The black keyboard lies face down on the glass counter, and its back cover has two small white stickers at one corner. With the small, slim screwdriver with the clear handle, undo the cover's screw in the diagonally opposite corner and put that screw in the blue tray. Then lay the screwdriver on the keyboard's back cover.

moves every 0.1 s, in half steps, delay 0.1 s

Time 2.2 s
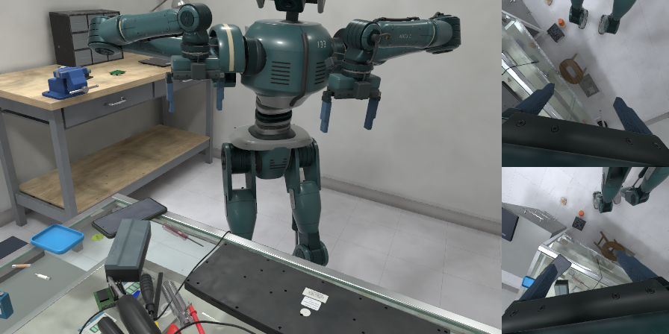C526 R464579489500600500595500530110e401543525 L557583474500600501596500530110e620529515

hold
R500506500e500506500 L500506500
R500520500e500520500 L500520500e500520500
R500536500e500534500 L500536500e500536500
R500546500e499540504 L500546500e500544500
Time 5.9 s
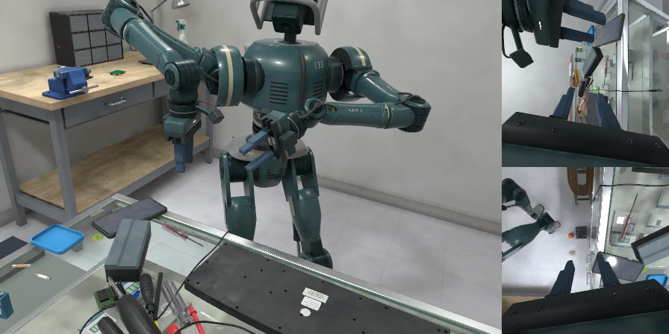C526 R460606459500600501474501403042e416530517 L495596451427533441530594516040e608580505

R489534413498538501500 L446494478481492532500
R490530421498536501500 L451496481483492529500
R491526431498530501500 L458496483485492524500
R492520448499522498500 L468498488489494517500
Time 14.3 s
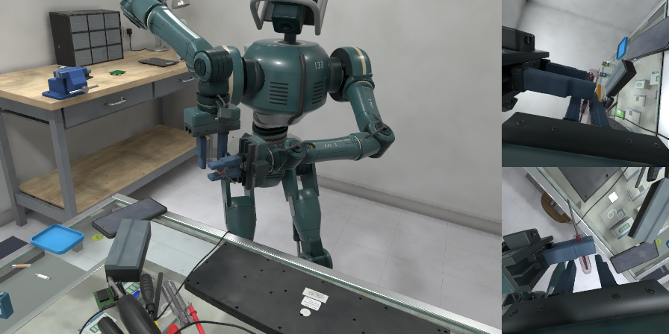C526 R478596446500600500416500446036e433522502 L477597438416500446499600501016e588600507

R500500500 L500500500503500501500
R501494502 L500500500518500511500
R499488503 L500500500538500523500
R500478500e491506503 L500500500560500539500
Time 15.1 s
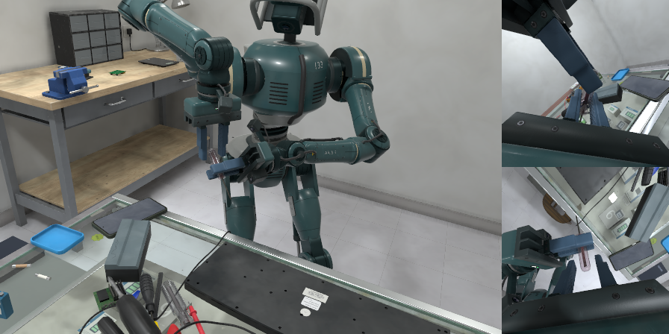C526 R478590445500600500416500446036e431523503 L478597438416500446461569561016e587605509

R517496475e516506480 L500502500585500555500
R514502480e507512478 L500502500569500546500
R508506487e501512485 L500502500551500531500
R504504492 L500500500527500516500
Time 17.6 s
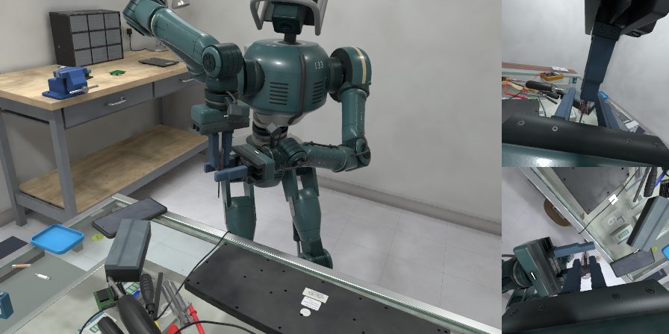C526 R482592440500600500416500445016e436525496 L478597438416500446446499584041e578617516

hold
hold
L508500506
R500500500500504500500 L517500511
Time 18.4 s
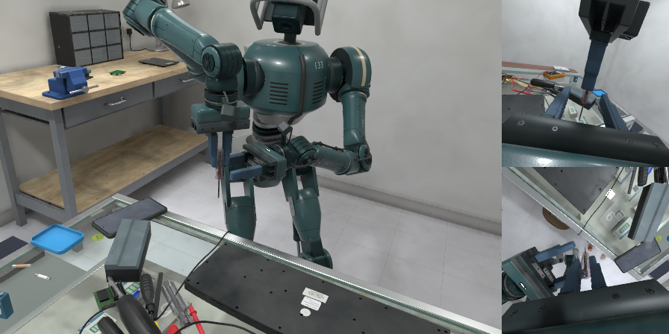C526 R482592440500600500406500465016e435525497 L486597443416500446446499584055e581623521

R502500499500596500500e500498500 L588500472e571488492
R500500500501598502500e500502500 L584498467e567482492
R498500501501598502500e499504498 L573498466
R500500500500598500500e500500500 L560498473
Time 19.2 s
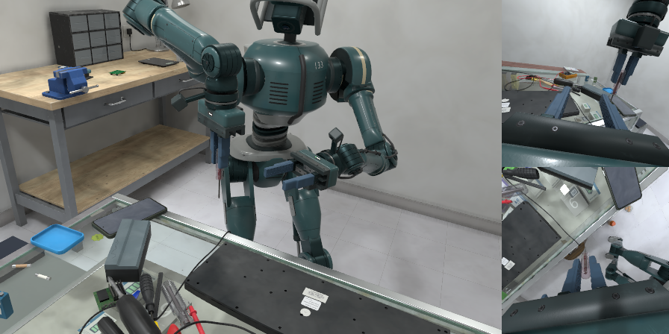C526 R482592440500600500450500586016e436524497 L512597433416500446446499584055e600620521

R501502496500534500500
R503504490500518500500
R504510482500514500500e510506486
R505512473500520500500e509516478
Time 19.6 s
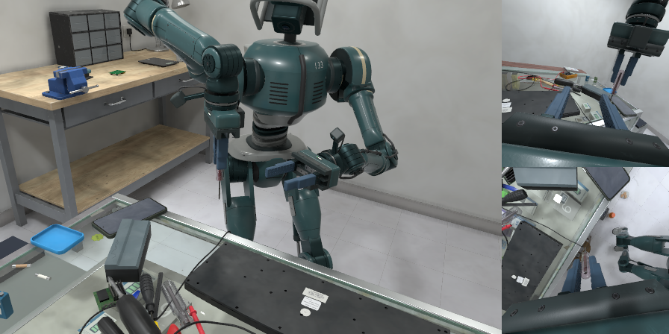C526 R483593439500600500471500596016e436525496 L512597433416500446446499584055e601620521

R507516466500526500500e512522473
R509518459498532501500e522518471
R512520456498534501500e525518468
R512522454500536500500e525522468
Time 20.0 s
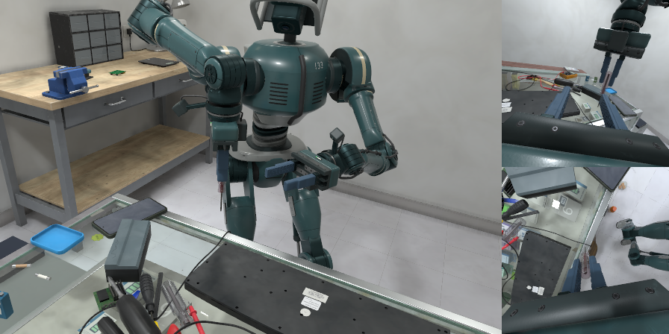C526 R484596431500600500491500600016e440528491 L512597433416500446446499584055e601620521

R512522456500534500500e529520469
R510522456500534500500
R510516463498528501500
R507514470498524501500
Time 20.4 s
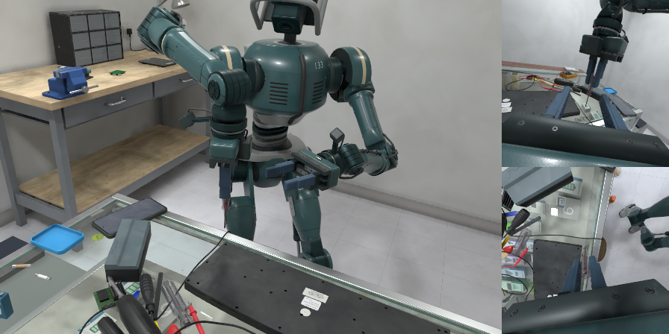C526 R487601421500600501516499599016e446532484 L512597433416500446446499584055e601620521

R504510480499518498500
R502506487500510500500
R502502493500504500500
hold
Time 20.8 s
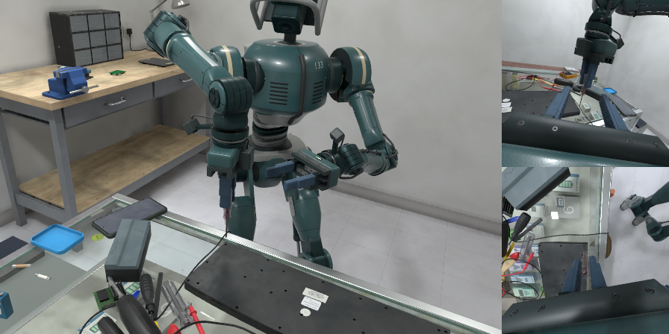C526 R488602417500600500527500596016e451534481 L512597433416500446446499584055e601620521

R500500500
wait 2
R499506496
R500512494
R501514496
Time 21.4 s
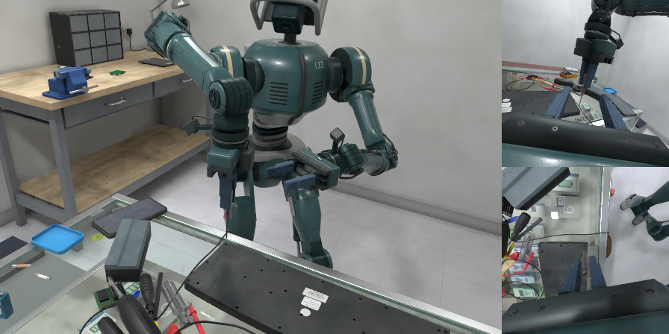C526 R488603417500600500527500596016e451534481 L512597433416500446446499584055e601620521

R501508497
R500504500
hold
hold
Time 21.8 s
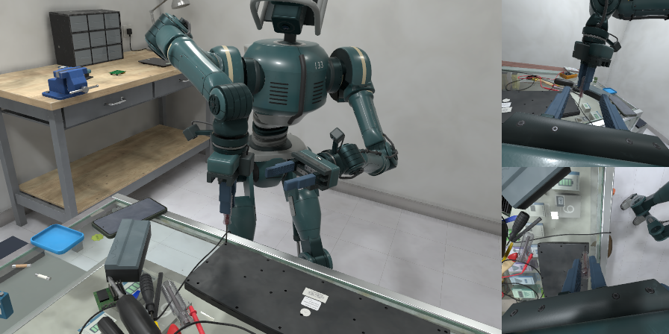C526 R488605416500600500527500596016e451535480 L512597433416500446446499584055e601620521

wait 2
R498502501
R498504501
R498506501
R500508500
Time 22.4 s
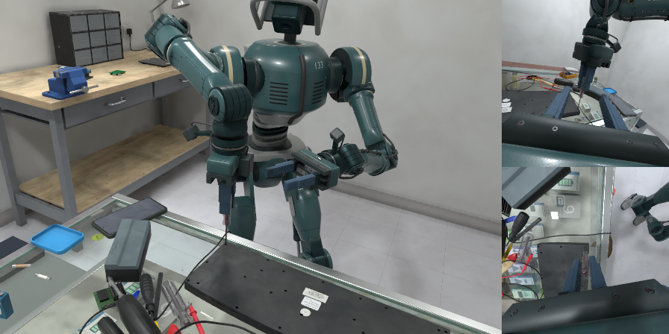C526 R487605416500600500527500596016e451535480 L512597433416500446446499584055e601620521

R500508500
R500506500
hold
hold
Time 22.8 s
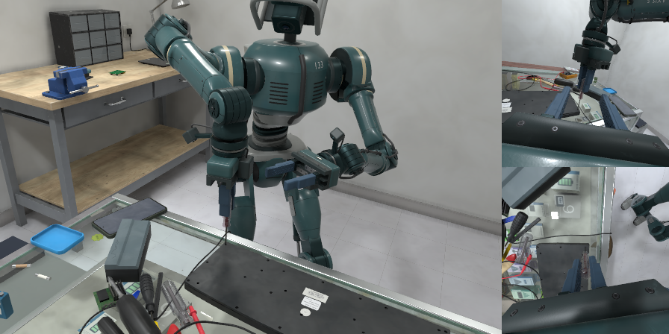C526 R487606417500600500527500596016e451536480 L512597433416500446446499584055e601620521

hold
R500504500500488500500
R500504500500468500500
R500504500500444500500
R500502500499420498500
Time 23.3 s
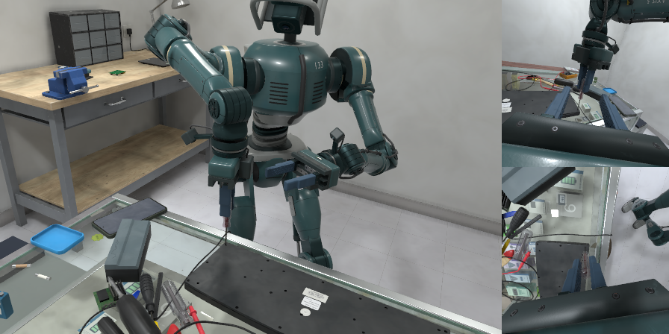C526 R487607417500600500517500599016e451536480 L512597433416500446446499584055e601620521

R498504501499406498500
R498504501499402498500
R500504500500402500500
R500504500500402500500
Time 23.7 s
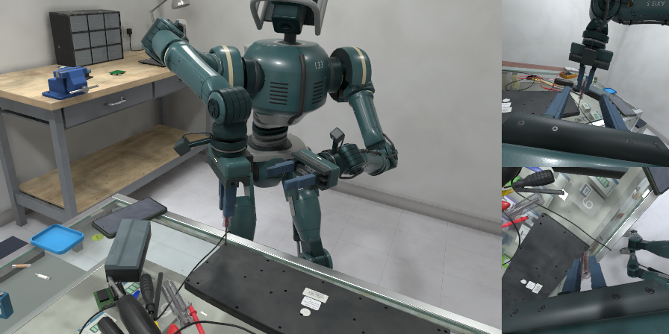C526 R487607417500600500455500589016e449538479 L512597433416500446446499584055e601620521

R499504498500402500500
R497504499500402500500
R497502499500402500500
R497502499499402498500
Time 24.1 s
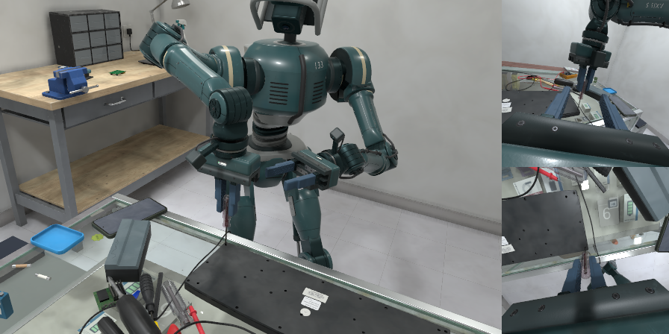C526 R487607417500600500408500538016e448540479 L512597433416500446446499584055e601620521

R497504499500400500500
R497504499500402500500
R497504499500402500500
R497504499500402500500
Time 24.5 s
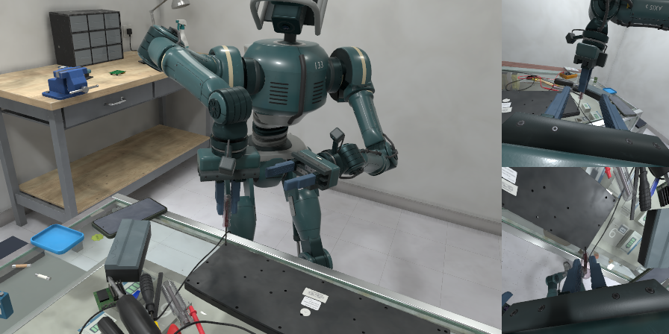C526 R487607417500600500408500460016e447542478 L512597433416500446446499584055e601620521

R497504499500402500500
R499504498500400500500
R499504498500402500500
R499504498498402501500
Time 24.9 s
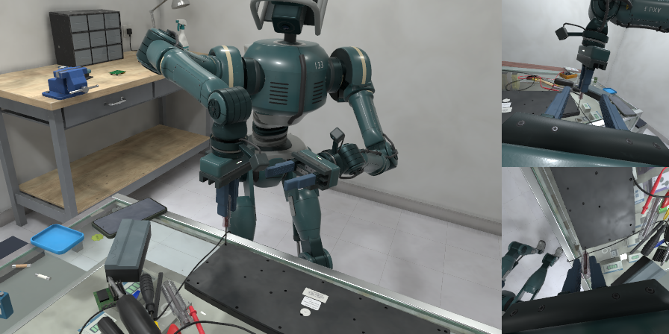C526 R487607417500600501457501410016e446543478 L512597433416500446446499584055e601620521

R497504497499402498500
R497504497499402498500
R499504496497402499500
R499504498498400501500
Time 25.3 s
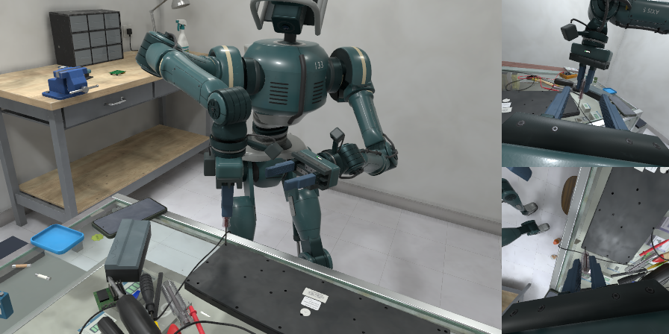C526 R487607417501600501517501402016e446545478 L512597433416500446446499584055e601620521

R499504498498400501500
R499504496497402499500
R499504496499408498500
R499504496500424500500
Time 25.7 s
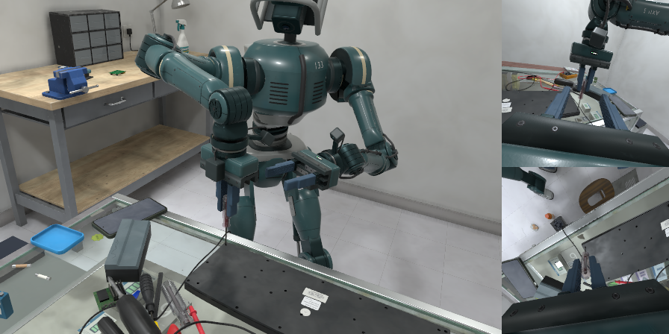C526 R487607417500600501578500437016e445546478 L512597433416500446446499584055e601620521

R501504497498448501500
R499504498498474501500
hold
hold
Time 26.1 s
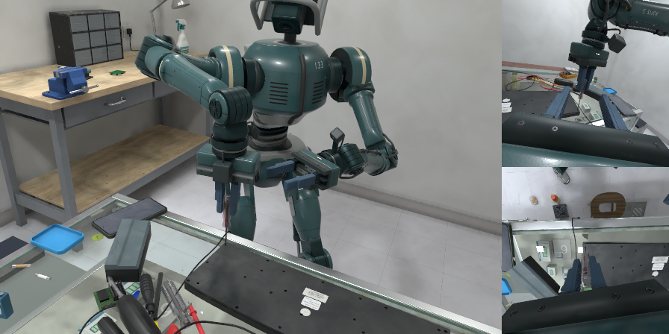C526 R487607417500600501596500473016e445546477 L512597433416500446446499584055e601620521

R499496498
R499492498498502501500
R499494498498520501500
R500498500500546500500
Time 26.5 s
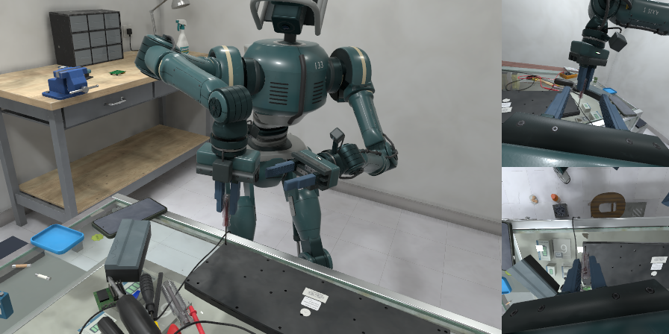C526 R487606416500600500596501471016e445545478 L512597433416500446446499584055e601620521

R500500500500574500500
R499500498500594500500
R500498500500604500500e503492501
R500500500500606500500
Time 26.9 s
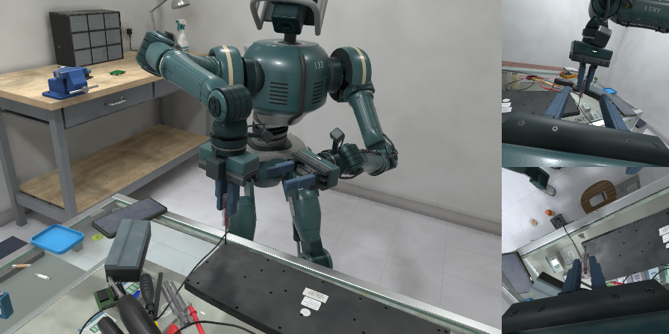C526 R487606416500600500571500430016e446544478 L512597433416500446446499584055e601620521

R500500500501608502500
R500500500501608502500
R500500500500608500500e503490503
R498500501498606501500
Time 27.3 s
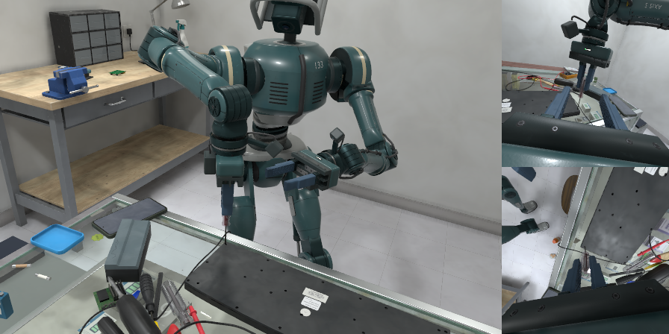C526 R487606416500600501501501400016e448541478 L512597433416500446446499584055e601620521

R498500501501608502500
R501500502501608502500
R500500500501606502500e507492502
R498500501500606500500
